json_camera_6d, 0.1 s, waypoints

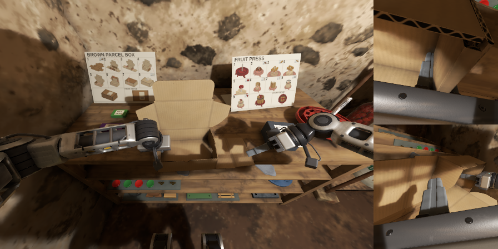R 230 102 448, -77 47 43, -53 -9 -84, 0. L -118 110 542, -3 42 91, -100 5 -5, 9. Base. Head 0 45. Camera 1282, 0 -71 -71
{"right": {"position": [0.230, 0.102, 0.448], "rotation": [0.361, 0.875, -0.322, -0.529, -0.093, -0.844], "gripper": 0.000}, "left": {"position": [-0.118, 0.110, 0.542], "rotation": [0.067, 0.906, -0.419, -0.997, 0.048, -0.054], "gripper": 0.009}, "base": [0.000, 0.000, 0.000], "head": [-0.001, 0.786]}

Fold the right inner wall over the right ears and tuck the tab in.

{"right": {"position": [0.250, 0.120, 0.452], "rotation": [0.095, 0.897, -0.432, -0.498, -0.333, -0.801], "gripper": 0.000}, "left": {"position": [-0.116, 0.118, 0.550], "rotation": [0.074, 0.899, -0.431, -0.997, 0.054, -0.059], "gripper": 0.004}, "base": [0.000, 0.000, 0.000], "head": [0.009, 0.774]}
